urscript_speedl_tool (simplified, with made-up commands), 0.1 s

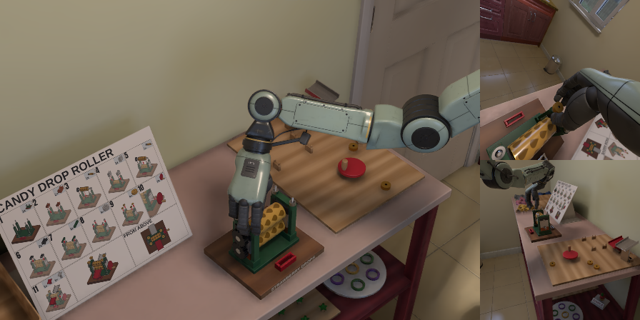R 34 1184 1154, 0 100 0, -31 0 -95, 27, tips 19 33 148, 31 79 150, 8 79 149, -13 48 79. Base. Camera 1358, 0 66 75, 100 0 0

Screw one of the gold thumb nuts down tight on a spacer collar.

speedl(in_tool([-0.001, 0.005, 0.000, 0.00, 0.03, -0.80]), a=5)
rq_move(195)
set_thumb([0.000, 0.000, 0.000])
set_index([0.000, 0.000, 0.000])
set_middle([0.000, 0.000, 0.000])
set_ring([0.000, 0.000, 0.000])
set_base([0.000, 0.000, 0.00])
